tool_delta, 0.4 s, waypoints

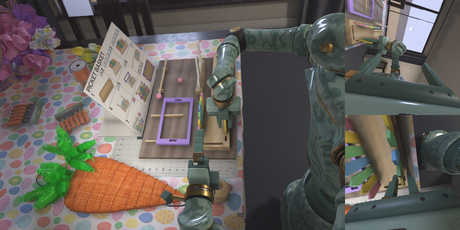R 37 924 751, 1 100 0, 99 0 -11, 24. L -37 707 502, 12 0 99, -1 -100 0, 110. Base. Camera 1011, -12 74 66, 99 16 0

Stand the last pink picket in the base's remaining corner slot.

R500500484500501501501 L500500501 B500500500
